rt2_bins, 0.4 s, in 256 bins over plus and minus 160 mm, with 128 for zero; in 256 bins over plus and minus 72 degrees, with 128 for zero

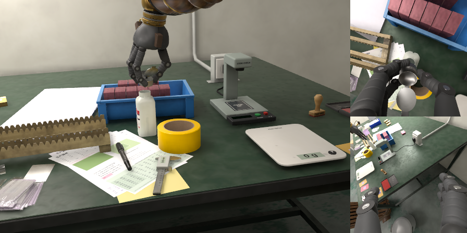R 665 -329 338, 26 71 -65, 86 -47 -17, 126, tips 0 -75 145, 23 74 147, 0 74 147, -23 74 147. L 527 597 167, 15 16 -97, 22 -97 -13, 32, tips 0 25 144, 23 -6 145, 0 -24 146, -23 -11 146. Camera -424 717 397, 92 -19 -34, -21 -98 -3

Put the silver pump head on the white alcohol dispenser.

0 128 128 128 128 128 128 0 128 128 128 128 128 128 128 128 128 128 128 128 133 129 113 129 128 128 221 128 128 128 128 128 128 128 128 128 128 128 128
